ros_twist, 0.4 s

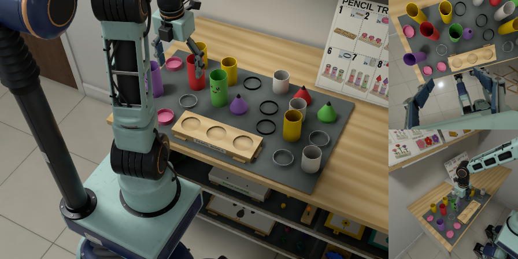R 395 127 247, 0 -1 -100, 0 -100 1, 113. Base. Camera -486 -511 1189, 55 38 -74, 50 -86 -8

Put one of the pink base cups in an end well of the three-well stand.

twist: {linear: {x: -0.012, y: 0.195, z: -0.127}, angular: {x: -0.01, y: 0.00, z: 0.01}}
gripper: {position: 0.089}
cmd_vel: {linear: {x: 0.000, y: 0.000}, angular: {z: 0.000}}
